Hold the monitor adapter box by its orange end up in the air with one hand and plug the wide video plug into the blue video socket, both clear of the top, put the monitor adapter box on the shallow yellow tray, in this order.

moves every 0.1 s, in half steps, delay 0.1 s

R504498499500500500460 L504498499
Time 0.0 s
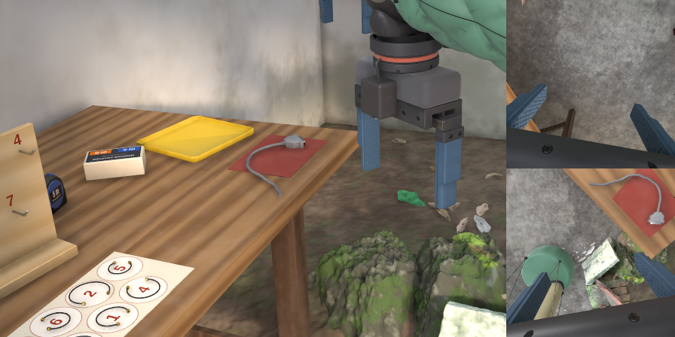C524 R535574563500600500452500588110e624494651 L534586425500600500548500412110e621559337

R499504509500502500460
R493516522500502500460
R484530538500504500462
R476546554500506500500
R469558565501508502500
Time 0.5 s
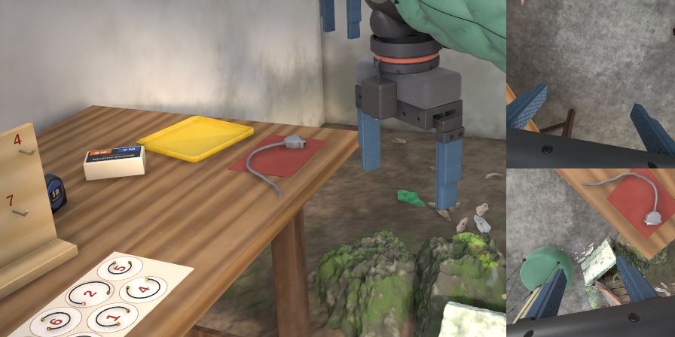C524 R531581571501600499455501589066e625497652 L534586424500600500548500412110e621559337

R467564572501508502500
R465570577501508502500
R465574577500508500500e471524502
R466574575502508499500
R467574572503508501500
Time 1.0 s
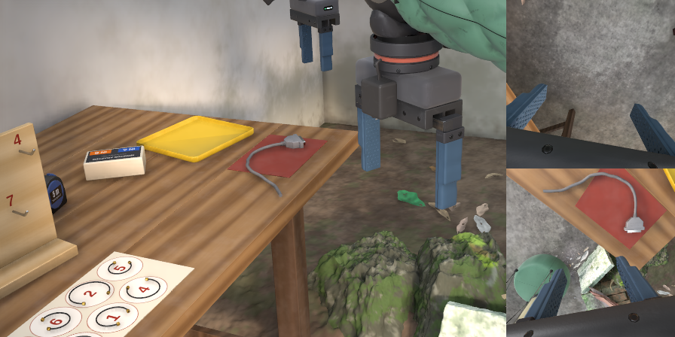C524 R521601591501600499461501592066e622501654 L534586425500600500548500412110e621559337

R467580570501510502500
R468584568501508502500
R472584562503508501500
R474588557503510501500
R479586546501510502500
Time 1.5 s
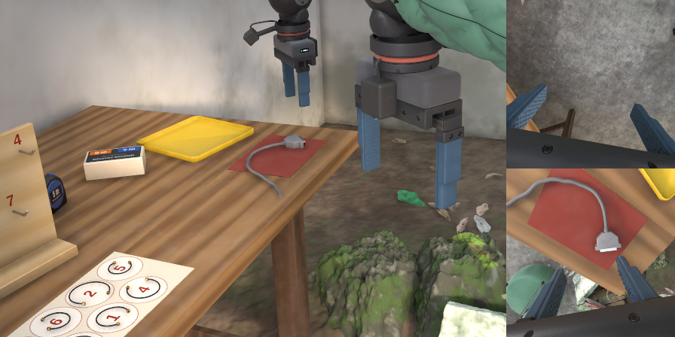C524 R512625609501600500469500595066e615510656 L534586425500600500548500412110e621559337

R486584535501508502500
R491566522501506502500
R497548510501506502500
R501526502
R504510499
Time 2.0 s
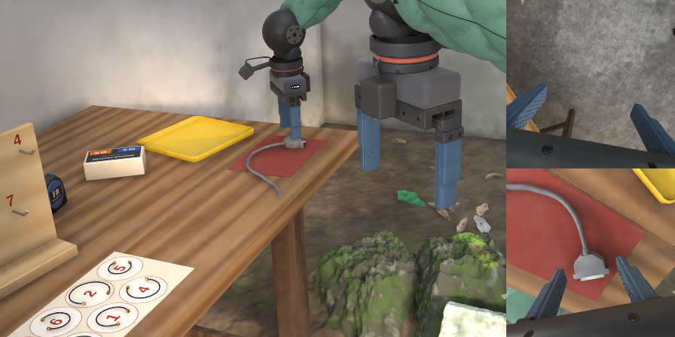C524 R509642614500600500475500597066e609518656 L534586424500600500548500412110e622559337

hold
R502496499500500500500
R502496499
R502502499500502500500
R503512497501504497500
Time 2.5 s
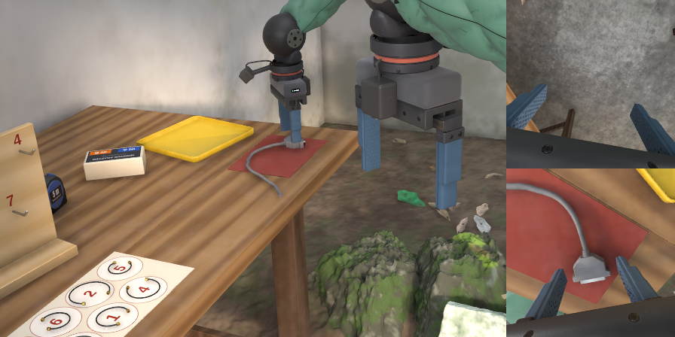C524 R509643614500600500476500597066e608518656 L534586424500600500548500412110e622559337

R503520497
R503522497500502500460
R502514499500500500460
R502502499501500502460
R502496499499500503460
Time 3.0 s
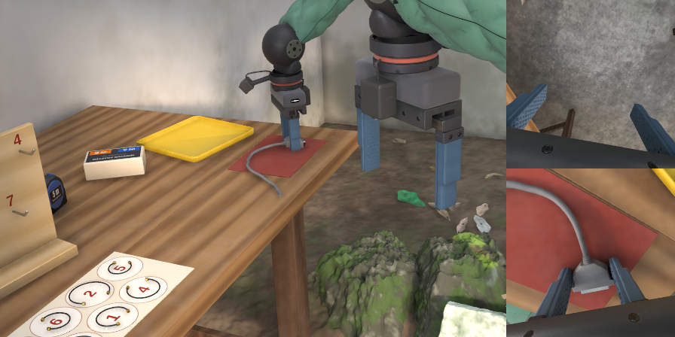C524 R509648614501600501477500597043e606521656 L534586425500600500548500412110e621559337

R504496499499500503490
R502496499500500500490
R502496499500500500490
hold
hold
hold
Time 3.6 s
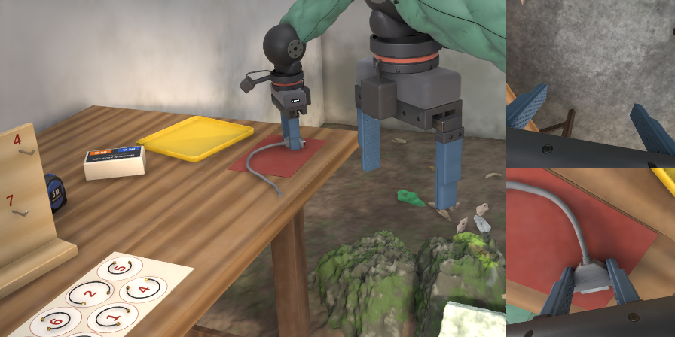C524 R509648614500600500477500597042e606521656 L534586424500600500548500412110e621559337

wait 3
R504494500
R504492500
hold
R504496499
hold
hold
R500478500
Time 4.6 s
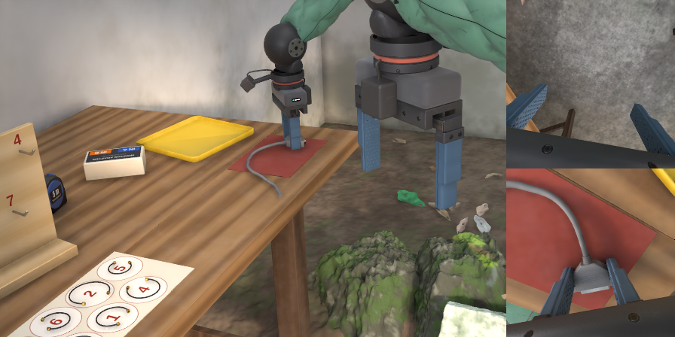C524 R510648614500600500477500597042e607520656 L534586424500600500548500412110e621559337

R497458497500498500500
R487434488500488500500
R481420477500474500500
R474416465500454500500
R467422453500436500500
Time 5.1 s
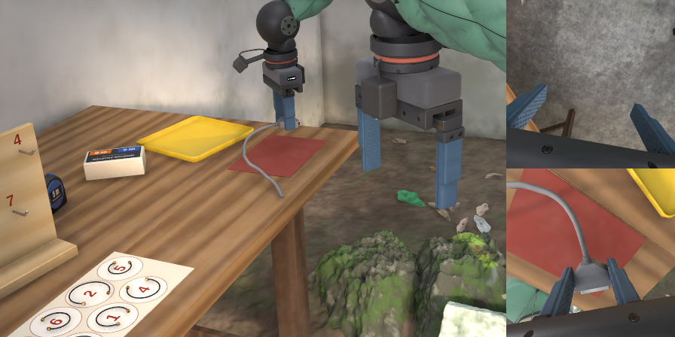C524 R505631609500600500459500591042e609518657 L534586424500600500548500412110e622559337

R462430439500428500500
R460442434500428500500
R457448426500426500500
R457454420500428500500
R460466421501436502500
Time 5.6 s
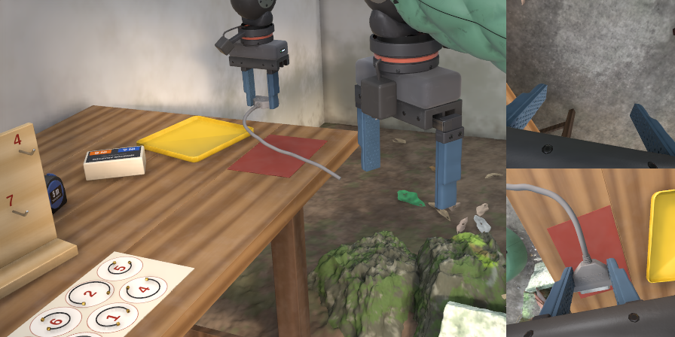C524 R494616591501600500410501544042e599534657 L534586424500600500548500412110e621559337

R463474424501440502500e426628481
R467480429500446500500
R469484435500452500500
R470488438498454501500
R469492435500452500500
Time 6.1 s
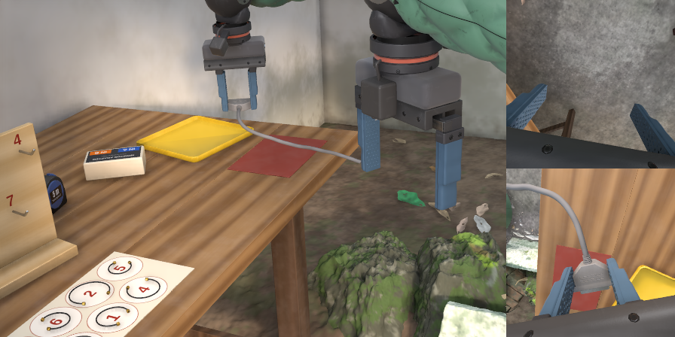C524 R483611572500600500400500495042e583567650 L534586425500600500548500412110e621559337

R466496421501444502500
R460500406501436502500 L504496499
R457504403501432502500
R458510400500428500500
R461518403500428500500e432528417
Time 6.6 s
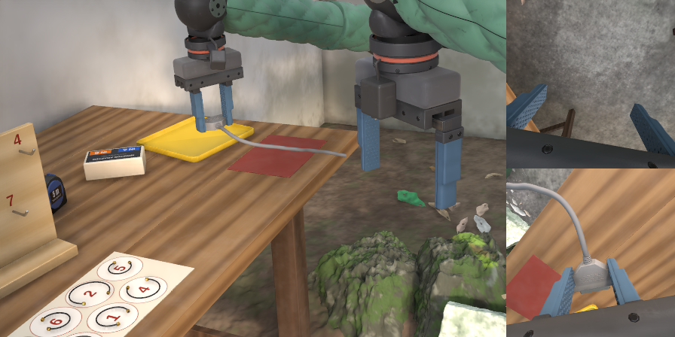C524 R472613548501600500421500439042e563595627 L534586424500600500548500412110e622559337

R463528407501428502500e438506425
R463536413499428503500e447516426
R468550416498436501500
R472568421498454501500
R478580429501474502500 L502498499
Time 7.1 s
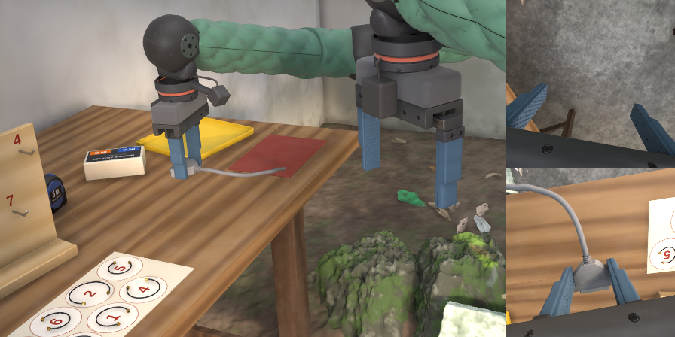C524 R462626524501600500469500405042e551600609 L534586425500600500548500412110e621559337

R488582447
R497578463
R502564482
R505548490498500501500
R505528496
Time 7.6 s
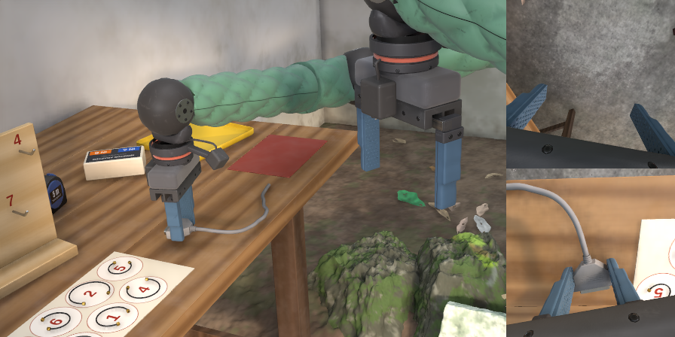C524 R460645515500600500474500404042e550608603 L534586425500600500548500412110e621559337

R504516499
hold
hold
hold
hold
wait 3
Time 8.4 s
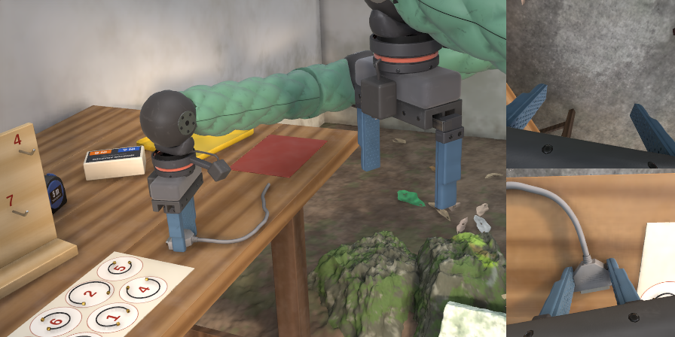C524 R460648515500600500474500404042e550609603 L534586424500600500548500412110e621559337

R503496501500500500512
hold
hold
hold
R503486501501500502515 L497496508502494499460e488494513
R501468504 L488496524503484497460e476476526
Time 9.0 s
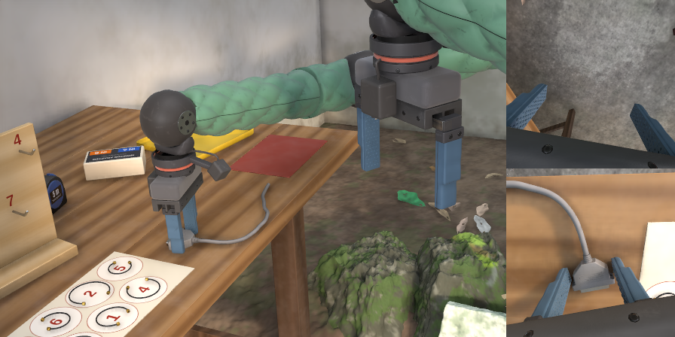C524 R460647515500600500474500404070e550609603 L534586425501600500550500413106e621558338

R495446515500508500530 L474494544505470492460e461470545
R483430530499522498500 L459494562508458488500
R476432543498538494500 L447498580512450487500
R470438552495556493500 L439494587513448489500
R468448561495568493500e493482494 L433498596515446490500
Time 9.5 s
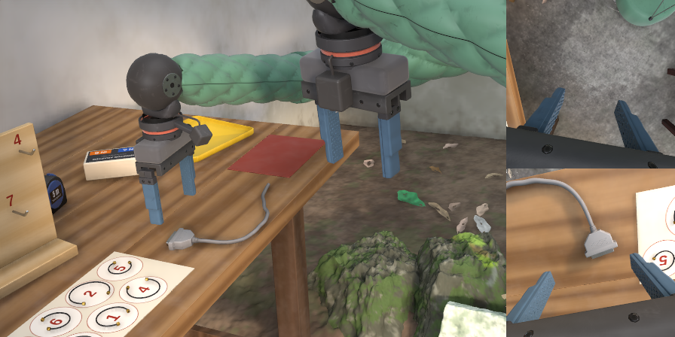C524 R455632524503600498448500415100e549604604 L521585443509599511579499439066e608554353

R463456567496568495500 L433500596516446492500
R458460571496568495500 L435502595518446496500
R455468579494570496500 L432506596518448497500
R450472583493570498500 L431510594516448498500
R448476588493570498500 L431514594517448500500
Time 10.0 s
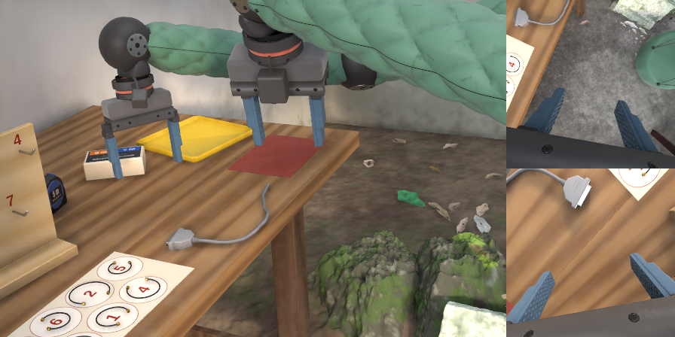C524 R442623545504599490406500465100e549599607 L501587469505595530599499485066e596558374

R446482589493570498500 L429520595520446501500
R447488586494568500500 L429524591520446503500
R447492586494568502500 L431532588519446506500
R447498586494570502500 L431538584518444508500
R446502584493570505500 L432548581519442510500
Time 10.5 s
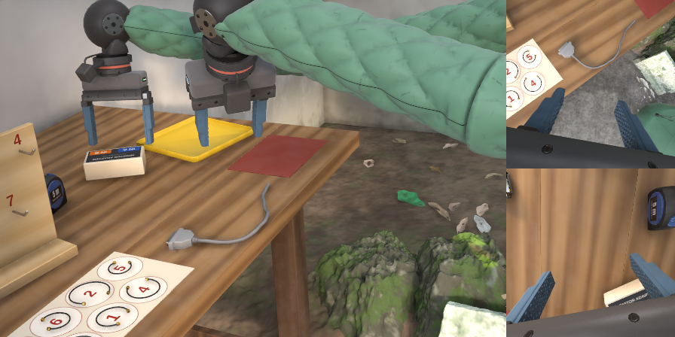C524 R426621569496598483405501530100e549597608 L481596494485589543594499535066e589564392

R450506578494568507500 L434556574518442513500
R455510573496570506500 L440568568516442515500
R459516567496570506500 L446576556515440516500
R464522558497570508500 L456586547513442517500e489552568
R470524550497568510500 L464594535511444517500
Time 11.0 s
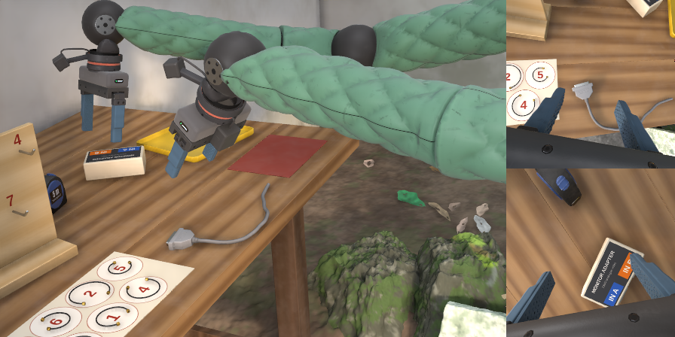C524 R413625589480597485443501582100e549597608 L464615512452579538562500579066e586573405

R476526539499566509500e491510482 L474598523509448518500
R485528527498560507500 L483590511506456517500
R493522515498546507500 L493570503505466513500
R498514507500534506500 L499552498504476509500
R503508503501522504500 L501530497500486506500
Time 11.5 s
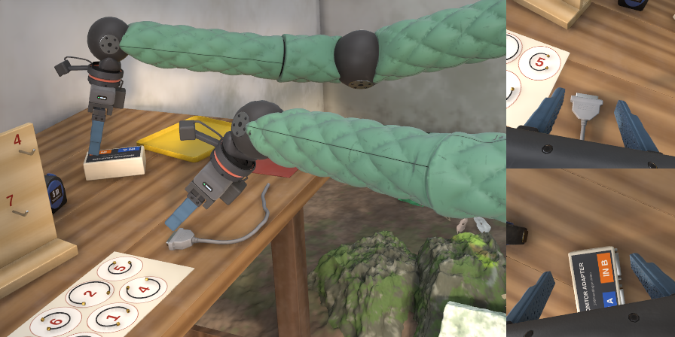C524 R408633596470595497489500599100e551600609 L459638515432570521529499596066e586585413

L504510499
hold
hold
hold
L502498499
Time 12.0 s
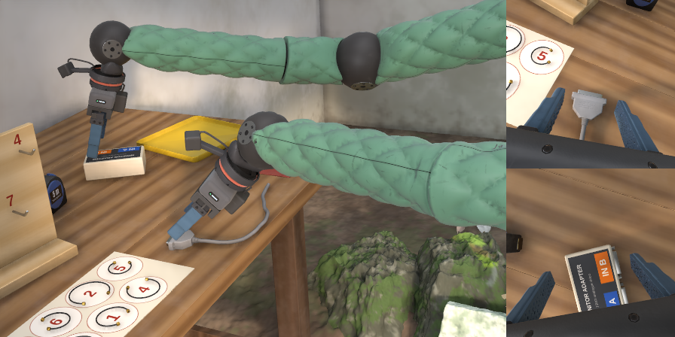C524 R409633596469595498493500600100e551601610 L459639515431570519527500596066e586586414

hold
R503496501 L506496498
hold
hold
hold
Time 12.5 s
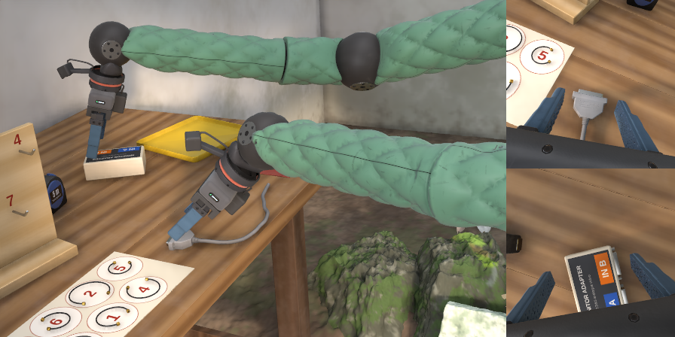C524 R408634596469595498493500600100e551601609 L459640515431570519527500596066e586586413

R502512499499498498500 L504514499501500502500
R499530498499496498500 L504530499501500504500
R499534496 L502534499
R502522499500500500460 L502524499501500502460
R504506500501500502460 L504508500500500500460
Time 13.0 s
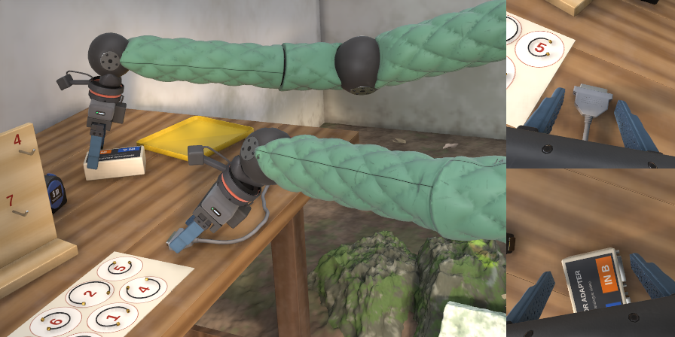C524 R407640596470595497491500600098e551603607 L459647515430568520527500596066e587590414

R506498500501500502460 L506498500499500498460
R504494500501500502460 L504496500499502498460
R504494500498500501490 L504496499499502498460
R503496501498500501490 L504496499502500499490
R503496501500500500490 L502496499500500500490
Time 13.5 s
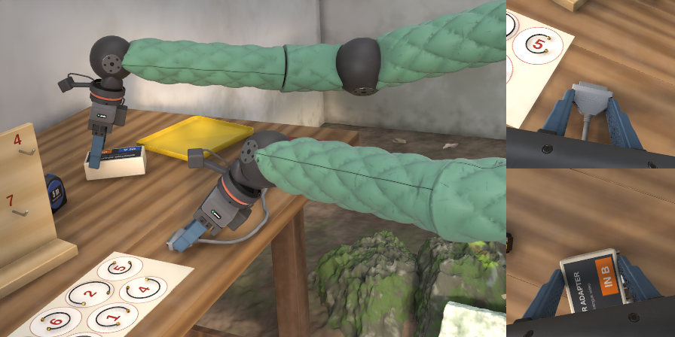C524 R408641596470595497491500600069e551603608 L459647515431569520527500596042e587590414

L502496499500500500490
hold
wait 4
L504494500
L506494500
hold
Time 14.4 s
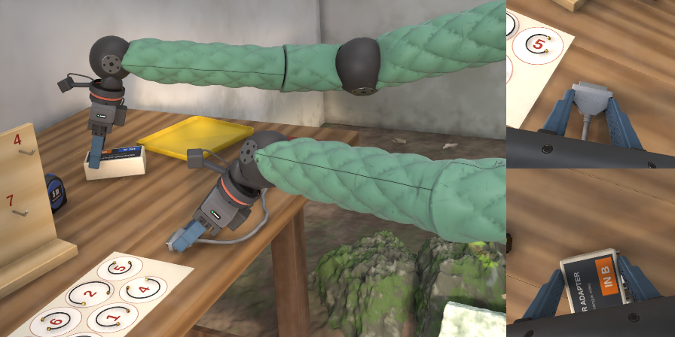C524 R408641596470595497491500600069e551603608 L459646515431569520527500596042e587590414

hold
hold
R506476498 L504488500
R507454497498502501500 L506480500
R512428491500510500500 L510468498
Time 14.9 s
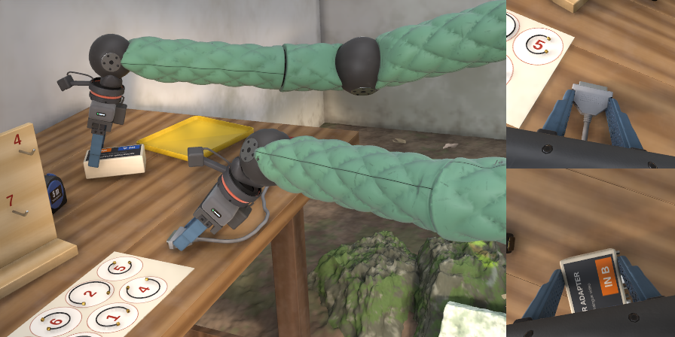C524 R408637595469595497492500600070e551602608 L460645515431569520527500596042e587589413

R519410482500518500500 L512460498
R527400469501534502500 L516456498500498500500
R535404461500550500500 L520454497
R543412450500558500500e479492472 L522454496500496500500
R548424441500558500500e480496469 L523458498
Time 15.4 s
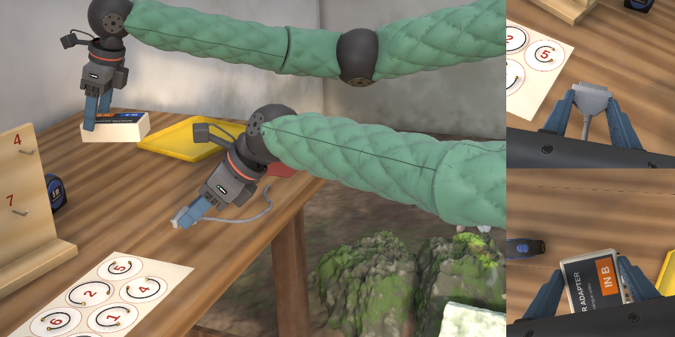C524 R415614587470595509527500596069e550598610 L463634514430569519526500597042e586584409

R555434430499560498500e477502462 L526458501499496498500
R559444424499560498500 L525460499499496498500
R564456420499560498500 L529462498499496498500
R567462421499560498500e477508457 L532462499500496500500
R567470421499558498500e482486475 L532462499500496500500
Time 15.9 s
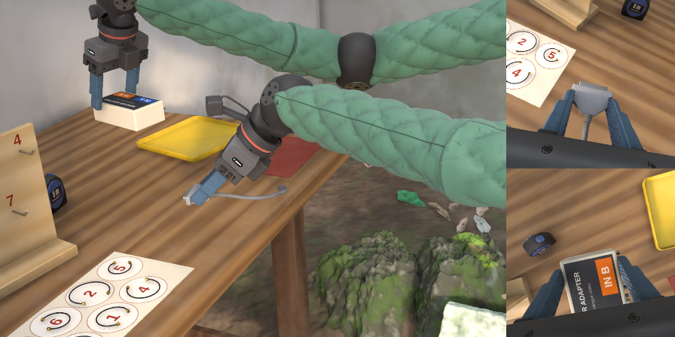C524 R431601567479595523574500567069e547600604 L470624514430570516522500598042e586579404

R564474427500552500500e485442506 L532466499
R565482429499550498500e489414521 L532468499499496498500
R566490432497552499500e487408518 L534470500
R568498432497556499500e488414509 L534468500500496500500
R568504436497558499500e486430497 L533468498500494500500
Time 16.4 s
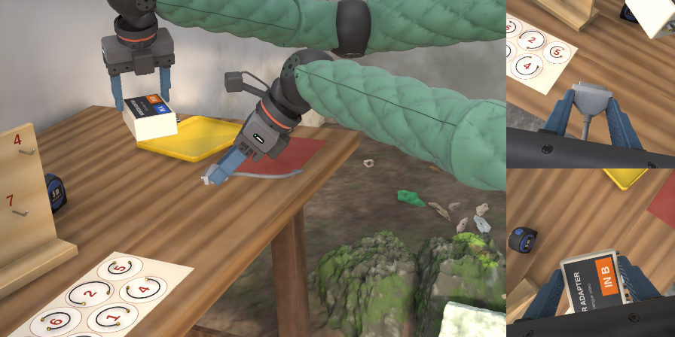C524 R448598548492595531597500524069e546579610 L478616514430570513519500598042e587574400

R567512439497556499500e489446493 L533466498499492498500
R562518449497546499500e489472489 L528470500499492498500
R555522458497532499500e492486490 L518474502499494498500
R544526470497518499500e496492495 L501482504499494498500
R532522482e496496495 L493488503
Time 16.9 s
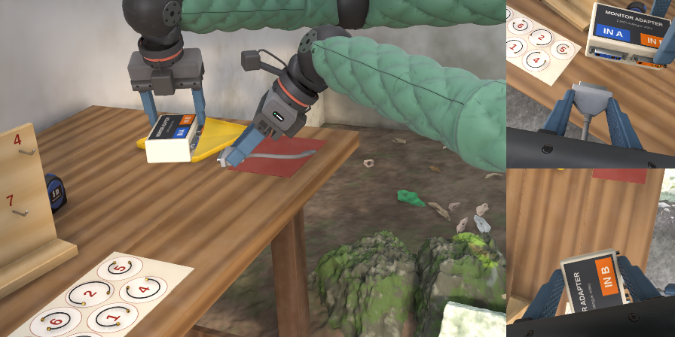C524 R463605536504595531599500488069e546570612 L483610515431572509513500599042e586570401

R520516490e495502493 L492492501
R513508495e495508491
Re495504491 L499496498
hold
R504494499
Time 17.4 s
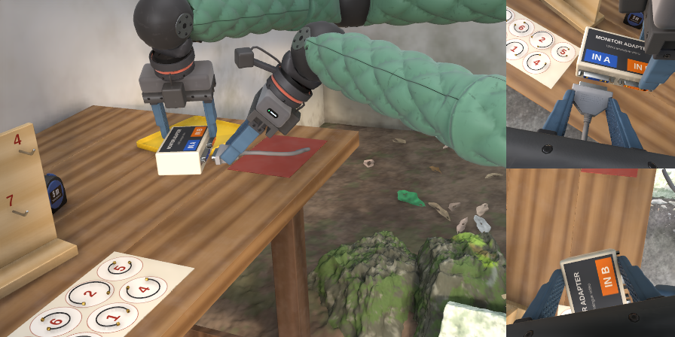C524 R465608535504595530599499488069e546569613 L481610515431572508512500599042e586570402

hold
hold
hold
R503494497
hold
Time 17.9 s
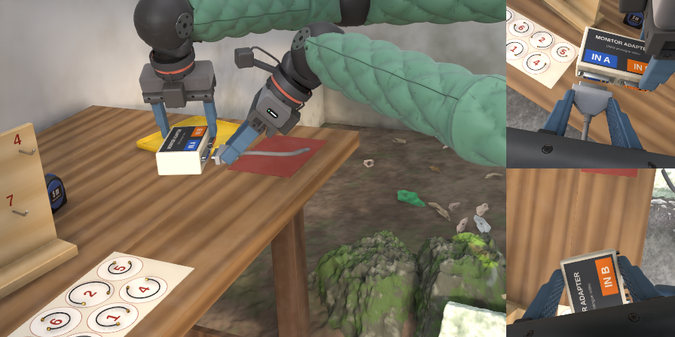C524 R465608535504595530599499488069e546569613 L481610515431572508512500599042e586570402

hold
hold
L497498503501500504500
L491498505503500507500
L493498503
L496496501501500504500
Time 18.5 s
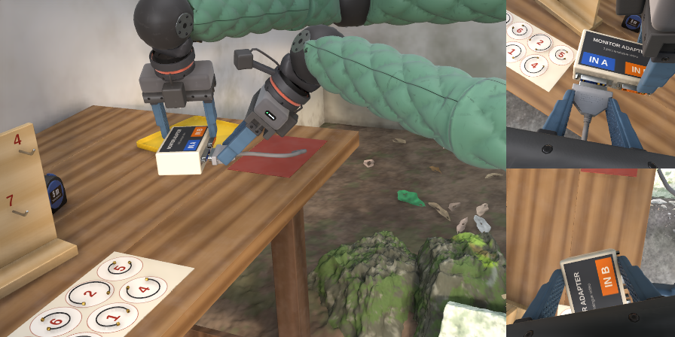C524 R465608535504595530599499488069e546569613 L480610515428569509512500599042e586571402

L498496501
R506496498499498498500 L500496500
R507496497499496498500 L498496501501500502500
R507494497499494498500 L496496501
hold
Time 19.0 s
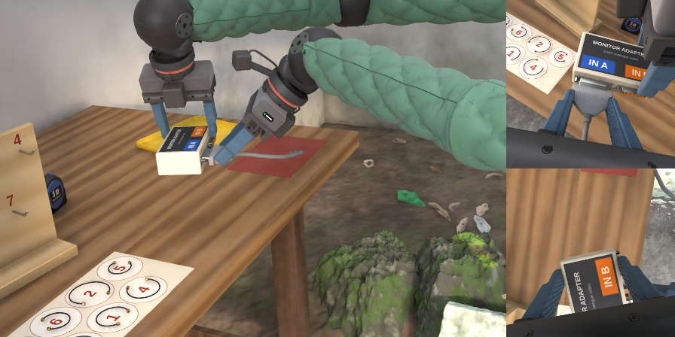C524 R465608535504595530599499488069e546569613 L479610516428569509512499599042e586571403

L497496499
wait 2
R511496496498494494500 L492498501501502502500
R513496495497490493500 L488498502501502504500
R514496492497488493500 L484498504501500504500
R515494490497488493500 L482498504502496506500
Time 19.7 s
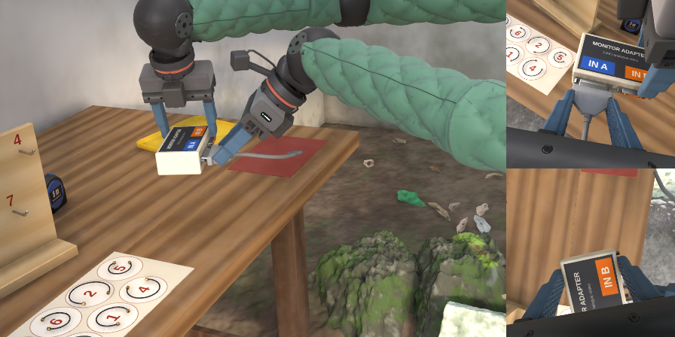C524 R465608535505595530599499488070e546569613 L478610516428569509512499599042e586571403

hold
R517494489496490491500 L486498503
L486498503501504504500
R517496489
L488498502501504504500
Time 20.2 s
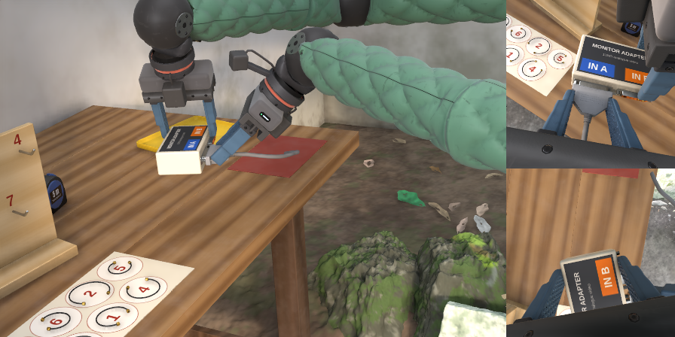C524 R465608535505595530599499489070e546569613 L477610516428568509512499599042e586571404

hold
hold
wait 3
R512494491498492494500 L492498501501502504500
R508494493499496498500 L496496500500502500500
R504496494498500501500 L500496500
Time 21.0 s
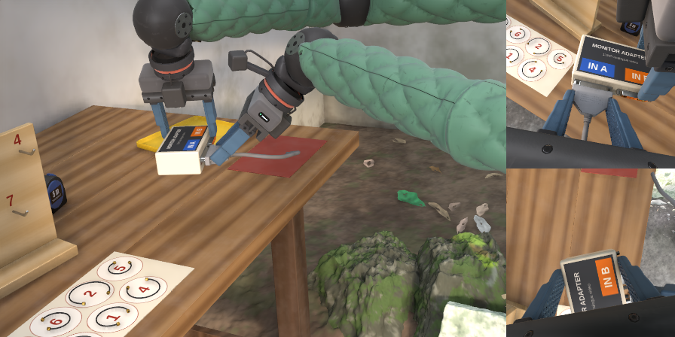C524 R465608535505595530599499488070e546569612 L477610516428569509512499599042e586571403

R501496497499502503500 L506496500500502500500
hold
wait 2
L506496500499500498512
hold
hold
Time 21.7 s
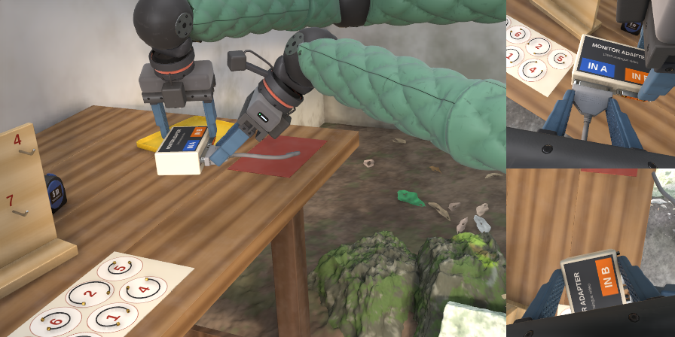C524 R465608534504595530599499488069e546569612 L477610515429569509512500599042e586571403

hold
L506494500500500500512
L510482498
R503494501 L516466498
R503494514500504500500 L528448496e500480496
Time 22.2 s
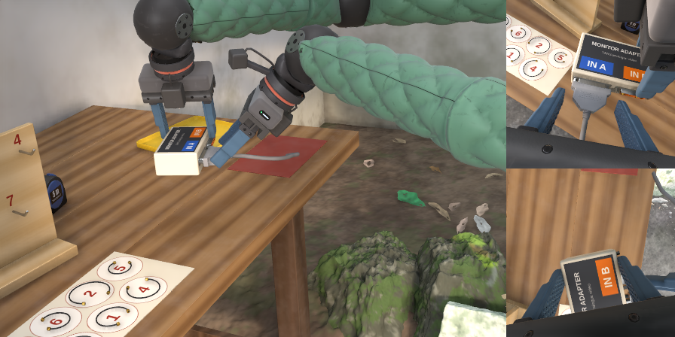C524 R465608534504595530599500487069e546569613 L479608515429569509512500599066e586569402

R505496530500508500500 L540436493e502472489
R505498554499512498500 L552428491e504468482
R505498575497516499500 L561426492
R502502597500520500500 L564438493
R501500611500522500500 L559450491
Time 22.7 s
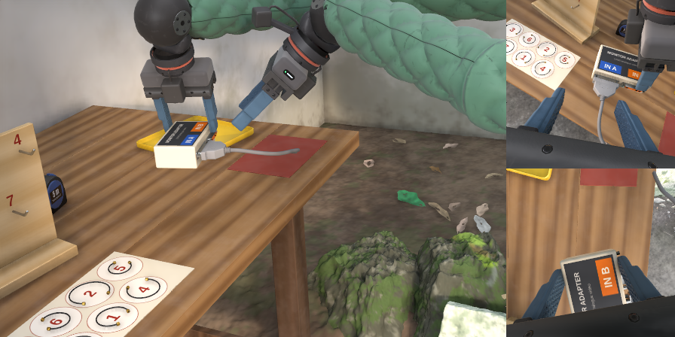C524 R465609548508595529597499477069e553569622 L491591514428569509513500599066e588559395

R503504616500522500500 L548466492
R503504614500522500500e537492542 L534480494
R501506615500522500500 L519488495
R501506615498522501500
R504512614500520500500
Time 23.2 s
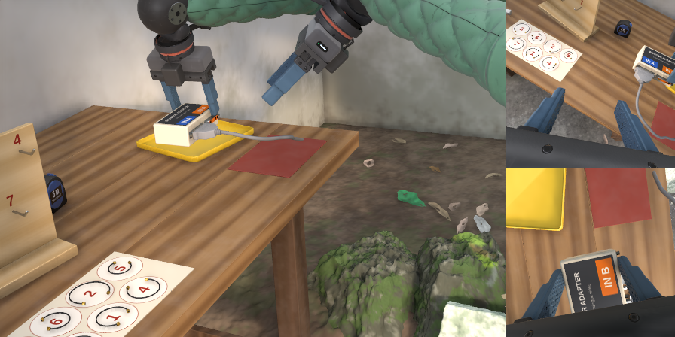C524 R465612580514595527590499457069e565566636 L500585512429569509512500599066e589557391

R503512614500520500500
R503516614500522500500
R504518612498522501500
R504522614498524501500
R502526608500524500500
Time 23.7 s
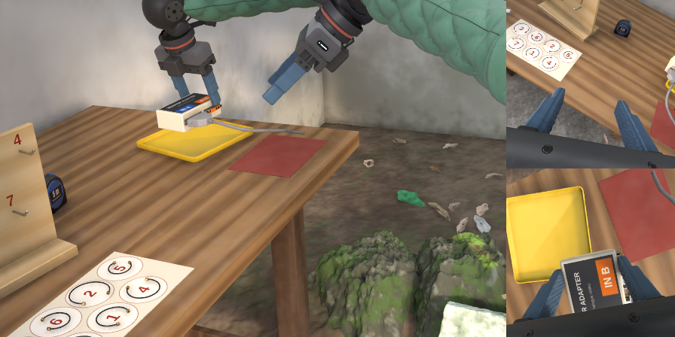C524 R465618612520595523579499439069e575565644 L500585512429570509513500599066e589557391

R502536608500526500500
R502546596500526500500
R504550578501520502500
R502552557501512502500
R502544533
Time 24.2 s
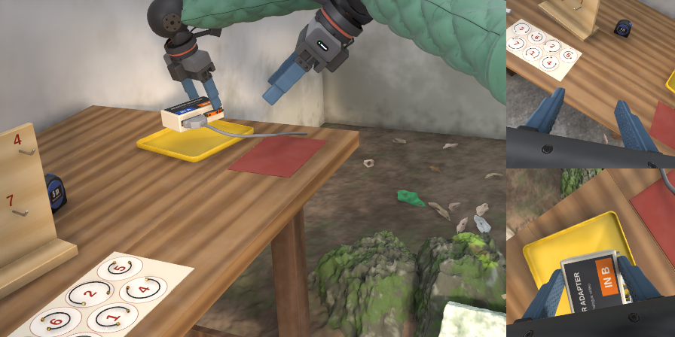C524 R465631638525595519564499423069e577566646 L500585512429570509513500599066e589557391

R502534516
R504522505
R502510499
hold
R504496499
